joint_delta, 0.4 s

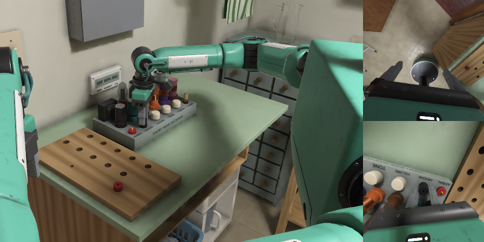R joints 53 69 -57 96 -103 89 -154, 552 -488 979, -1 0 -100, 4 100 0, 27. L joints 91 31 -80 91 -89 101 -120, 622 135 1165, 0 0 -100, 0 -100 0, 110. Torso joints 730. Base. Camera 310 555 1572, 9 -87 -49, -99 -14 6

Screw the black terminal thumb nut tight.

R498501503502500501551473 L500500500501500500500500
